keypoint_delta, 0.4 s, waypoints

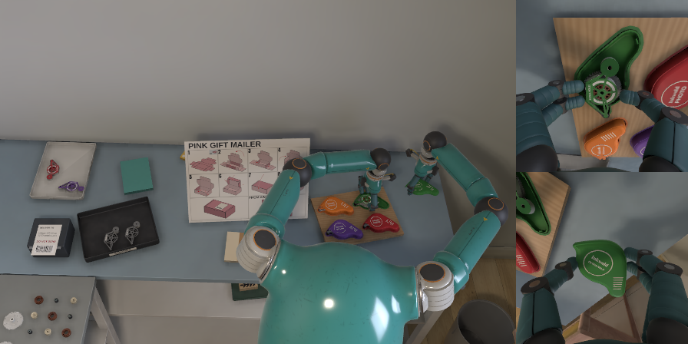R 620 1570 1182, 2 100 1, 71 -2 70, 66, tips 0 -43 146, 12 39 147, -12 43 147. L 446 1630 1155, 0 100 0, 17 0 -99, 45, tips 0 32 130, 12 -31 130, -12 -31 130. Base. Camera 1652, 2 79 62, 100 -3 0

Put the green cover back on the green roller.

R487501495511499510488500490t500513499i500491499m500490499 L491457492506501499493500505t500499500i500500500m500500500 B500500500
